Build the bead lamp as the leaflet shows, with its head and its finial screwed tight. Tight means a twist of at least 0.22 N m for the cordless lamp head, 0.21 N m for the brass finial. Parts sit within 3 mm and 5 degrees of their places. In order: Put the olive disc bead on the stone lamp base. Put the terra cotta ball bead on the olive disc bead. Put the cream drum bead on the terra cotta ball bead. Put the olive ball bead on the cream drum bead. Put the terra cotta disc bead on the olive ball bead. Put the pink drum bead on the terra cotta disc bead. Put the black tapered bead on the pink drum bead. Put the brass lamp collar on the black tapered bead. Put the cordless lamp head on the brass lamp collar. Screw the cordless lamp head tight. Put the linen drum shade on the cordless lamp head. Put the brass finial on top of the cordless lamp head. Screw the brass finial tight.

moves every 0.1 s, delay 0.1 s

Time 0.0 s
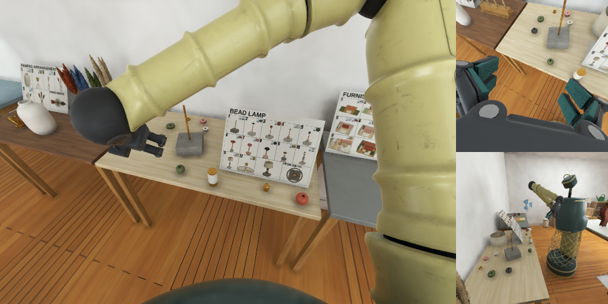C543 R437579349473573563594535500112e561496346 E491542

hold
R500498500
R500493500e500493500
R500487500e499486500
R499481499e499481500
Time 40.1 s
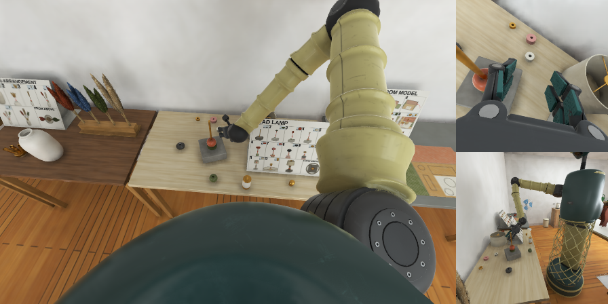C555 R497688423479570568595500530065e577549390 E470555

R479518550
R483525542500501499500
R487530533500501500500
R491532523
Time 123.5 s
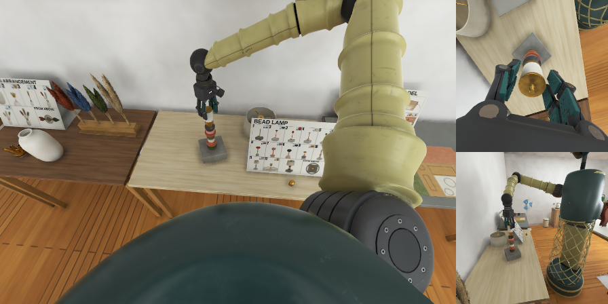C555 R476647413500600500433500426053e580536385 E470555

hold
R500499499
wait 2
R500499499
hold
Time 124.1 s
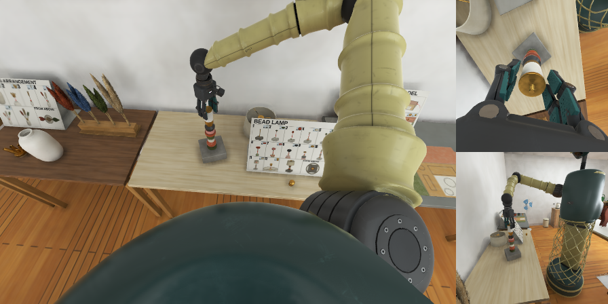C555 R476647413500600500434500425053e581536385 E470555

hold
hold
R500500500500511500480
R500500500500524500500
R499499499500536500500
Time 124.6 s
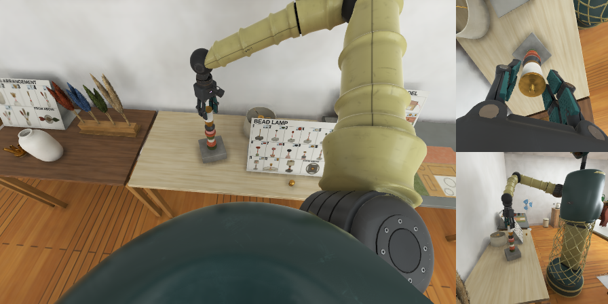C555 R476647413500600500425500433045e581536385 E470555

R500500499500545499500
R500500499500550499500
R500500500501551499500
R501500500501551499500
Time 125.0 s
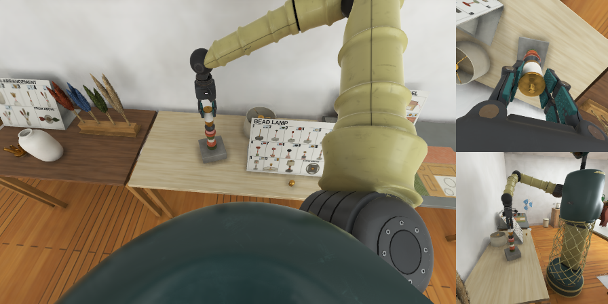C555 R476647413500600500400500495040e579533385 E470555

R501500500500552499500
R501500500500553499500
R501500499500553499500e489485497
R501500499500553499500
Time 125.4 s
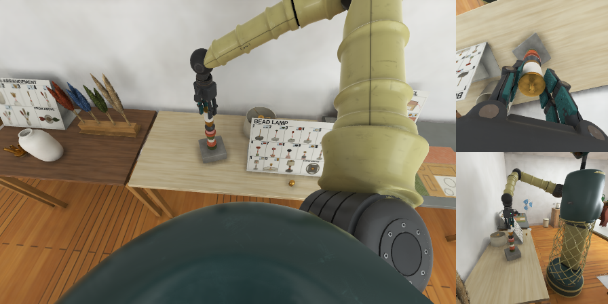C555 R476647413499600500433500574040e575527384 E470555

R501500499500553499500
R501499499500553499500
R501499499500554499500
R501499499500553499500
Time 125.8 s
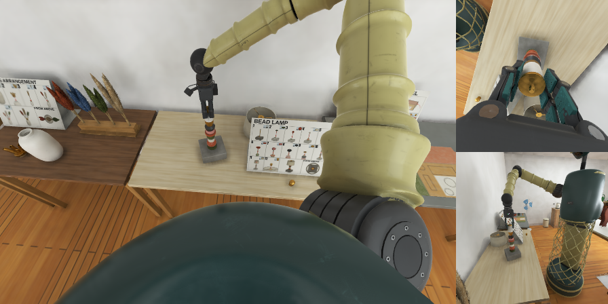C555 R476647413499600500497500600040e572522383 E470555

R502499499500553499500e484482495
R502499499500553499500
R501499499500553499500
R501499498500553499500
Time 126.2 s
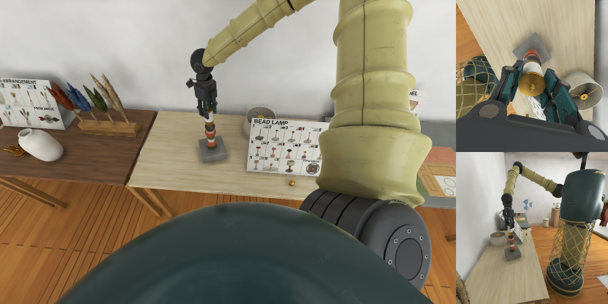C555 R476647413499600500569500572040e566515381 E470555

R501499498500553499500e476479492
R501499498500553499500
R501499498500553499500
R501499498500553499500e469478489
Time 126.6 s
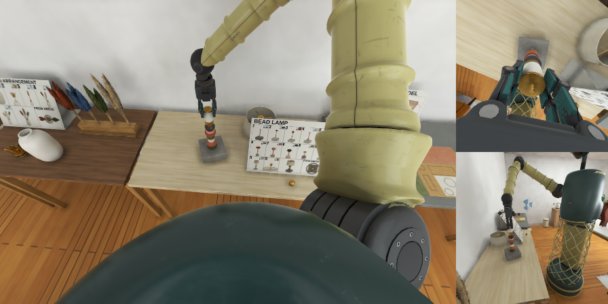C555 R476647413499600500600501500040e557507378 E470555

R501499498500553499500
R501499498499553498500
R501499499499553498500
R501499499500553498500e461481484
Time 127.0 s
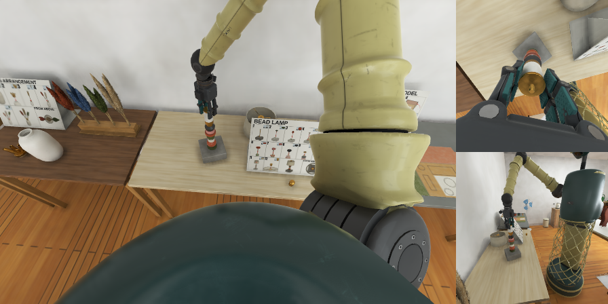C555 R476647413499600500570501428040e545499373 E470555

R501499499500554498500
R501499499500553498500
R501499499499552499500
R501499499499535499500
